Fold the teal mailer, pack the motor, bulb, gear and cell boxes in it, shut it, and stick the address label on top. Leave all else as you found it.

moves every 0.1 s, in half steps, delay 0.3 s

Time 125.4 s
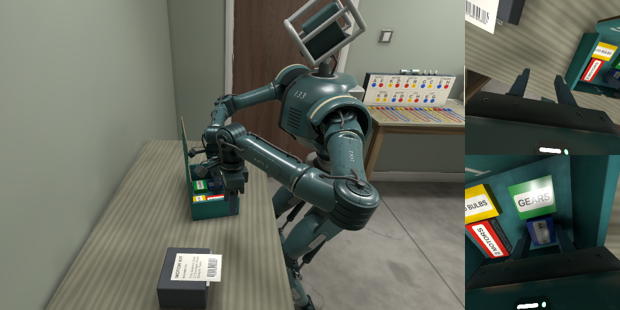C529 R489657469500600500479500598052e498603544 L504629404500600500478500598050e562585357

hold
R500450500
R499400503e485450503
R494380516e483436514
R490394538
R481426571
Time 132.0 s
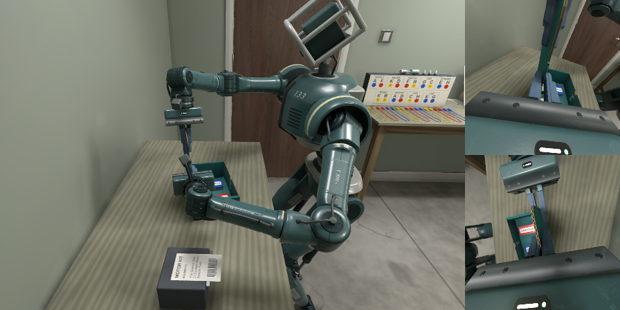C529 R470602438509594467403501477002e499572519 L472616435479517596598500522007e557611366

R497500502500502500518
R495500513500502500520
R488500547 L499500503
R482498580501502502509
R477498598e478512592
R477498598500500500500e484506591
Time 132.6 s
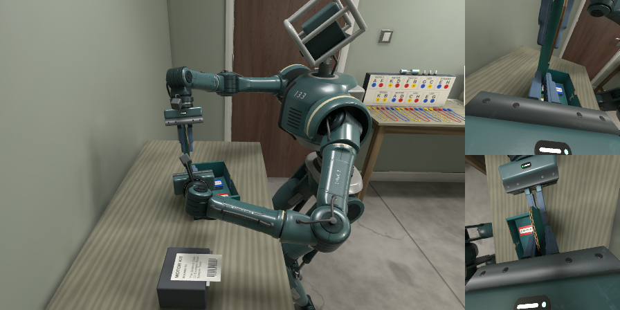C529 R470602439509594467403501478017e499572520 L473616436479517596598499522007e558611366

R477498598
R477498598499500498506
R471498592492500498500
R464500585482500495507
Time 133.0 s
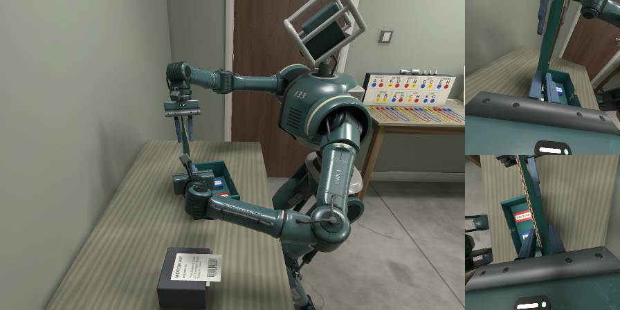C529 R466602457508594467402500479026e495575538 L473616436479517596598499522007e557611366

R448502569464500490500
R437504550446500488504
R445516533437502485500
R463530523434502485504
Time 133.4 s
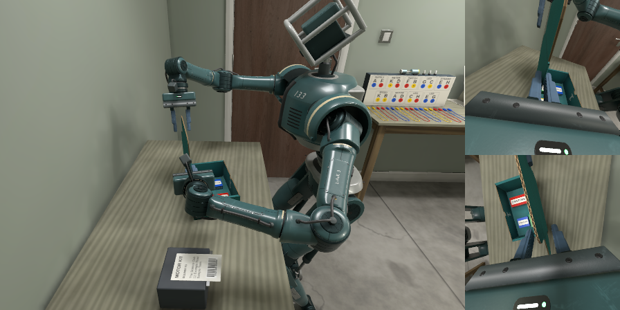C529 R460601476509592461402500479039e495579555 L473616436479517596598499522007e557611366

R477542516434502485500e527590532
R485548513435502486504e531590520
R491550511435502486500e534592503
R496546512438500487500e533584487
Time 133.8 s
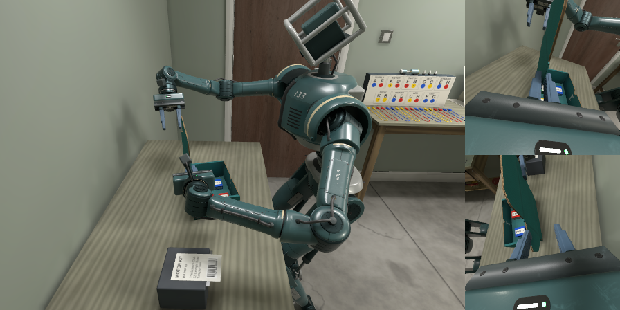C529 R449604485517566427402501478047e498594565 L473616436479517596598499522007e557611366

R518530512460500491500e533562506
R542510505
R555498496
R558498485500500500500
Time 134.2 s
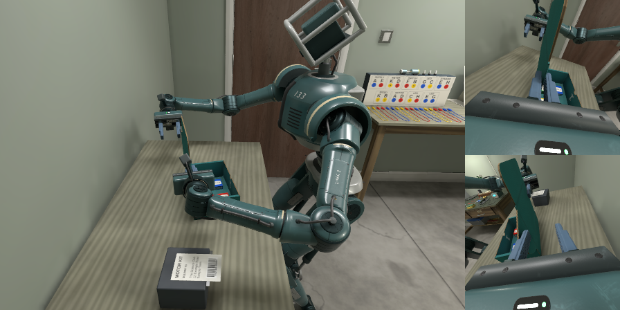C529 R447613487521529407402501479051e505612566 L473616436479517596598499522007e557611366

R550498471
R543500456
R529500446
R520500440
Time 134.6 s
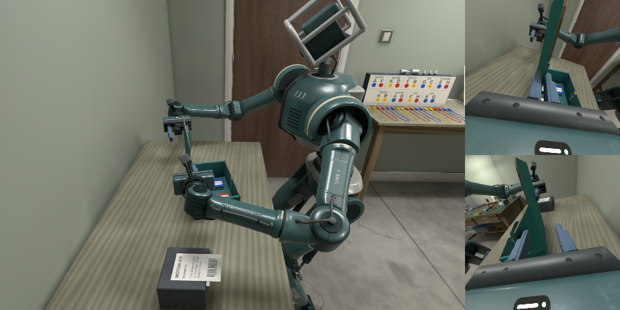C529 R456616488521517404402501479050e511619573 L473616436480517596598499520007e557611366

R510500440e488498472
R507500442500500500483
R505500461
R504500481500500500466
